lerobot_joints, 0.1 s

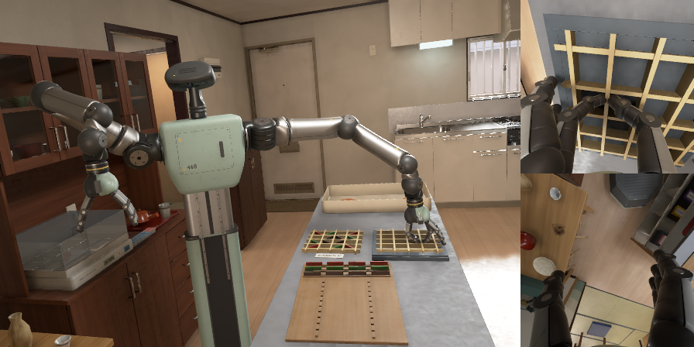R joints -23 134 30 120 -67 34 57, 445 -326 357, 0 0 -100, 0 100 0, 126, tips 0 -75 145, 23 74 147, 0 74 147, -23 74 147. L joints 69 91 -104 68 -53 8 133, 301 766 38, 3 11 -99, -48 -87 -11, 0, tips 0 9 143, 23 -78 145, 0 -8 145, -23 -79 144. Torso joints 831. Base. Camera 1659 -128 687, -96 20 -20, 23 97 -11
{"right_j1.pos": -23.0, "right_j2.pos": 133.9, "right_j3.pos": 30.3, "right_j4.pos": 119.8, "right_j5.pos": -67.4, "right_j6.pos": 33.5, "right_j7.pos": 57.2, "right_grip.pos": 100, "right_thumb_x.pos": 0.0, "right_thumb_y.pos": -75.3, "right_thumb_z.pos": 145.1, "right_index_x.pos": 23.0, "right_index_y.pos": 73.6, "right_index_z.pos": 146.7, "right_middle_x.pos": 0.0, "right_middle_y.pos": 73.6, "right_middle_z.pos": 146.7, "right_ring_x.pos": -23.0, "right_ring_y.pos": 73.6, "right_ring_z.pos": 146.7, "left_j1.pos": 69.0, "left_j2.pos": 90.8, "left_j3.pos": -104.4, "left_j4.pos": 67.9, "left_j5.pos": -52.7, "left_j6.pos": 7.6, "left_j7.pos": 132.8, "left_grip.pos": 0, "left_thumb_x.pos": 0.0, "left_thumb_y.pos": 9.4, "left_thumb_z.pos": 143.4, "left_index_x.pos": 23.0, "left_index_y.pos": -78.0, "left_index_z.pos": 145.1, "left_middle_x.pos": 0.0, "left_middle_y.pos": -7.9, "left_middle_z.pos": 145.2, "left_ring_x.pos": -23.0, "left_ring_y.pos": -78.9, "left_ring_z.pos": 144.4, "t1.pos": 830.9, "forward.pos": 0.0, "left.pos": 0.0, "turn_left.pos": 0.0}

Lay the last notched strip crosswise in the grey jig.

{"right_j1.pos": -23.0, "right_j2.pos": 133.9, "right_j3.pos": 30.3, "right_j4.pos": 119.7, "right_j5.pos": -67.4, "right_j6.pos": 33.6, "right_j7.pos": 57.1, "right_grip.pos": 100, "right_thumb_x.pos": 0.0, "right_thumb_y.pos": -75.3, "right_thumb_z.pos": 145.1, "right_index_x.pos": 23.0, "right_index_y.pos": 73.6, "right_index_z.pos": 146.8, "right_middle_x.pos": 0.0, "right_middle_y.pos": 73.6, "right_middle_z.pos": 146.8, "right_ring_x.pos": -23.0, "right_ring_y.pos": 73.6, "right_ring_z.pos": 146.8, "left_j1.pos": 69.1, "left_j2.pos": 90.8, "left_j3.pos": -104.3, "left_j4.pos": 67.9, "left_j5.pos": -52.9, "left_j6.pos": 7.6, "left_j7.pos": 132.8, "left_grip.pos": 0, "left_thumb_x.pos": 0.0, "left_thumb_y.pos": 8.4, "left_thumb_z.pos": 143.4, "left_index_x.pos": 23.0, "left_index_y.pos": -77.6, "left_index_z.pos": 145.3, "left_middle_x.pos": 0.0, "left_middle_y.pos": -6.9, "left_middle_z.pos": 145.2, "left_ring_x.pos": -23.0, "left_ring_y.pos": -78.6, "left_ring_z.pos": 144.6, "t1.pos": 830.8, "forward.pos": 0.0, "left.pos": 0.0, "turn_left.pos": 0.0}
